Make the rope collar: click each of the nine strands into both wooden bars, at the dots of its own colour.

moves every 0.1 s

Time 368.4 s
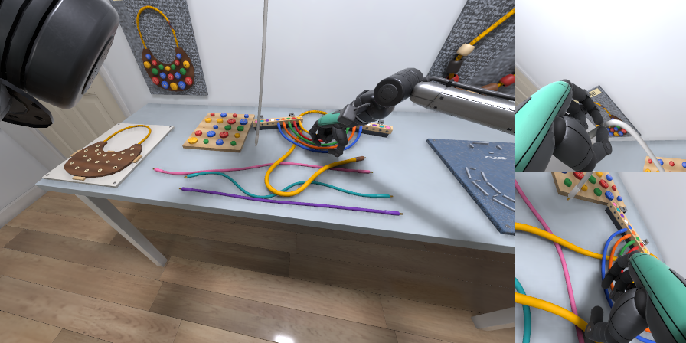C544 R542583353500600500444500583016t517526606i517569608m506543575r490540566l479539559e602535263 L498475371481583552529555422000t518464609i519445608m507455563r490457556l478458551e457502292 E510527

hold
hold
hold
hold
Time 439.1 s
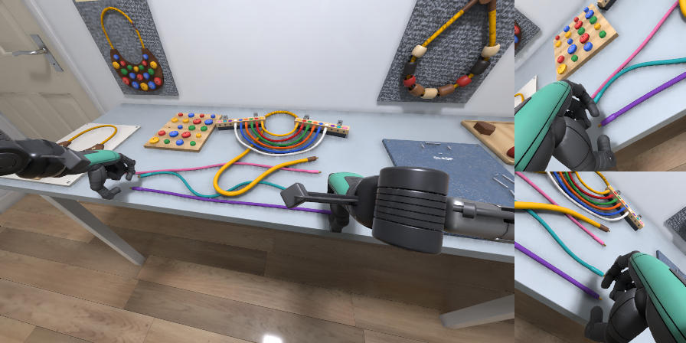C544 R533585304501600507516493598016t517525607i517568608m506544575r490541566l479539559e611545252 L411586327500600500483500401016t517475606i517432608m506456574r490459566l479461560e373515228 E510527

hold
hold
hold
hold
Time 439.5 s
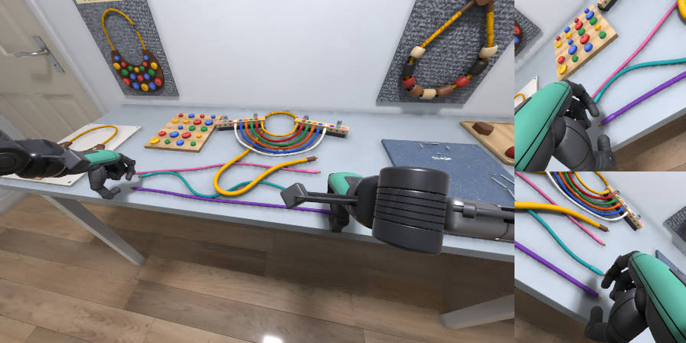C544 R533585304501600507516493598016t517525607i517568608m506544575r490541566l479539559e611545252 L411586327500600500483500401016t517475606i517432608m506456574r490459566l479461560e373515228 E510527

hold
hold
R501503503t500503500i500497500 L501503503t500497500i500503500
R501508508t500502499i500498499 L502508507t500495500i500505500
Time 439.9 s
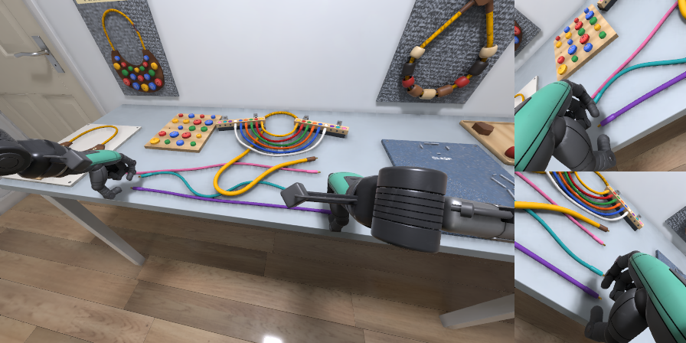C544 R533585305501600507516493598014t517526607i517567608m506544575r490541566l479539559e611545252 L411586328500600500483500401014t517474606i517433608m506456574r490459566l479461560e373515229 E510527

R502515514t500506498i501494498m500500498r500500499l500500499 L503514512
R503519517t500503500i500497500m500499500r500499500l500500501 L503518515t500499500i500501500
R502520516t500503499i501496499m500500499r500500499l500500499 L503519513t500496498i501505497m500500498r500500499l500500498
R501519511500501500500t500498501i500500501m500500501r500500501l500500501 L502518509t500499500i500501500m500501500r500500501l501500500
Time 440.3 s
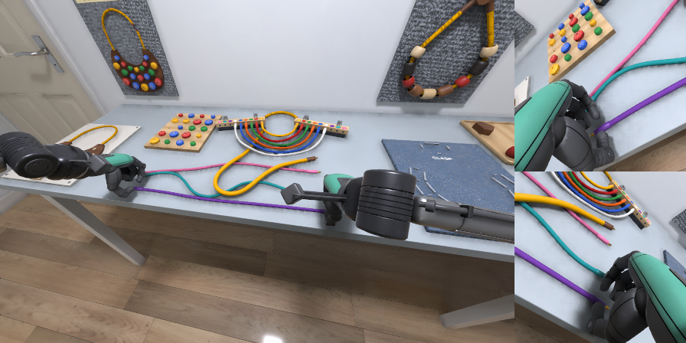C544 R534593311501600507516493598008t517531606i518563607m507544574r490540565l479539559e610548252 L412594333500600500483500401007t517469605i518437607m506456573r490459565l478461559e372521235 E510527

R501516505t500499500i500498500 L502516505t500498499i501505498m500500499r500500499l500500499
R501514501t501505498i501493497m500500498r500500498l500500498 L501515502t500501501i500498501m500500501r500500501l500500501
R500511499t500501500i500499500m499500500r500499500l501500500 L500511500
R500507500t500500501i500502501m500500501r500500501 L499507499
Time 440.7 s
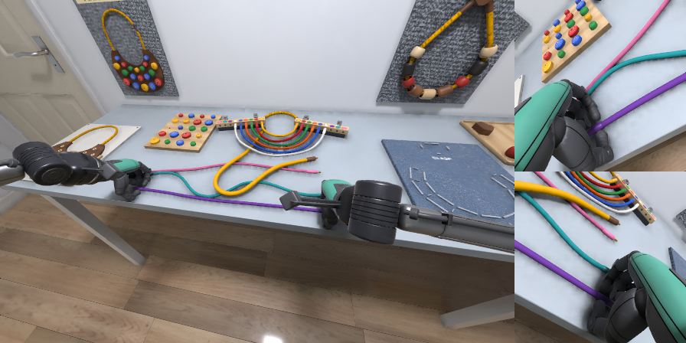C544 R534598312501600507517493598004t517533604i518560606m506544573r490540565l479539559e610551253 L413598334500600500483500402007t517469605i518438606m506457574r490459566l478461559e372524238 E510527

L499505499t500501501
Rt500497503i499503501 Li499499502
Rt500499503i500498501 Lt500499502i499501502
Rt500502502i500496501 Lt500497501i500503501
R501505500 Lt500496501i500504501
Rt500503502i500495501
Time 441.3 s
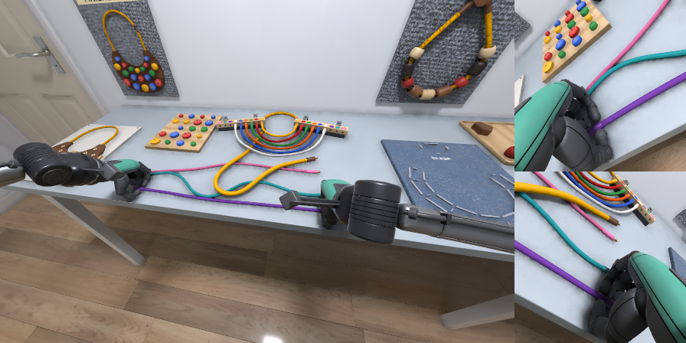C544 R534598312501600507517493598002t517534605i518559607m507544575r490540566l479539560e609551253 L413598335500600501483501402004t517466606i518439607m506457574r490459566l478461560e372524238 E510527

Ri500496501 Li500504501
Rt500502502i500496501 Lt500498500i500504501
Rt501500500i500498499m500500499r500500499 Lt500503500
Rt501506497i501494496m500500497r500500497l500500498 Li500502501
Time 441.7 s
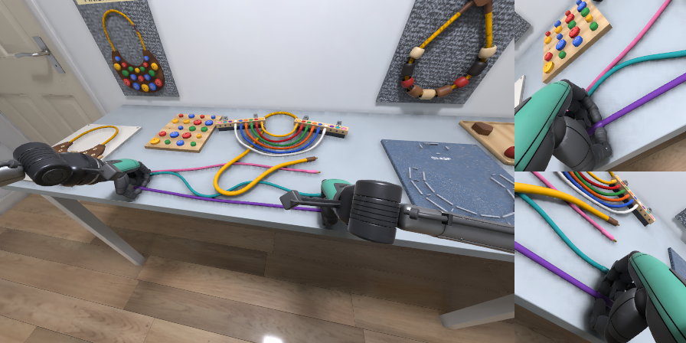C544 R534597312501600508517492598000t517535606i519557608m507544574r490540566l479539560e610551253 L413598335500600501483501401000t517465606i518442607m506457574r490459566l478461560e372524238 E510527

Rt501511494i502489493l500500497 Lt501497498i501503498m500500499r500500499l501500499
Rm500500497r500500497 Lt501490496i501508496m500500497r500500497l501500497
Rt501511495i502488494m500500497r500500497l501500497 Lt502486494i502511494
Rm500500497r500500497 Lm500500497r500500497
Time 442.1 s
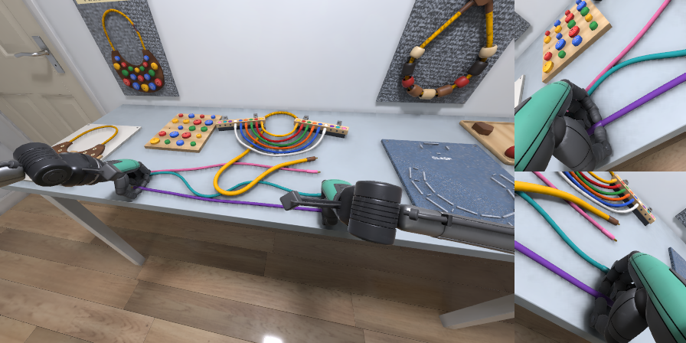C544 R534598312501600508517492598000t518537604i519555606m507544571r490540563l479539557e610551253 L413599335500600501483501401000t518463605i519443606m506457572r490459564l479461557e372524238 E510527

Rm500500497r500500497l501501498 Lm500500497r500500497l501500497
Rt502511495m500500497r500500497l500500498 Li502511495m500500497
Lt501489494m500500497r500500497
Rm500500497r500501497l500500498 Lm500500497r500500497l500500498
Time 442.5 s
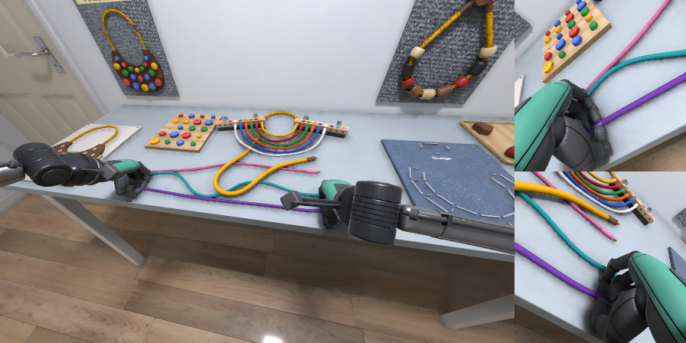C544 R534598312501600508517492598000t517537604i521555606m507544567r490540559l479539554e610551253 L413598335500600501483501401000t518462605i519443606m506456568r490460561l479461555e372524238 E510527

hold
Rm500500497l500501498 Lm500500497r500499497l500499498
hold
Ri500488494m500501498r499501499l500501499
Lm500499498r499499499l500499499
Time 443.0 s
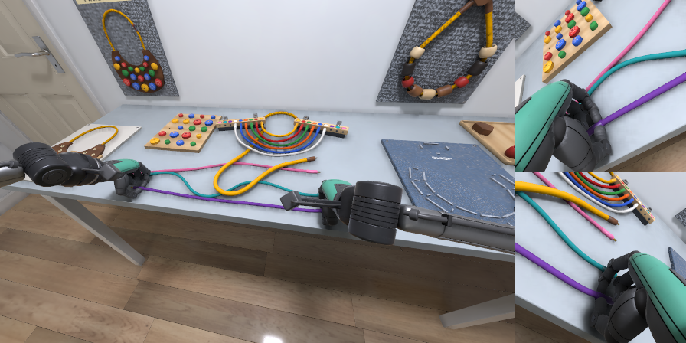C544 R534598312501600508517492598000t517537604i521555606m507544563r490541557l479541552e610551253 L413598335500600501483501401000t518462605i519443606m506456564r490459557l479460552e372524238 E510527

hold
R501503500t503517491i503484490r500502500l500501500 L500503499t502484491i503516491r499498499
R501500500499500500500t504522487i505479486 L500500499t503479486i504521487l500499500
R501493500t504522486i505479485r500501499 L500493499499501500500i504521486
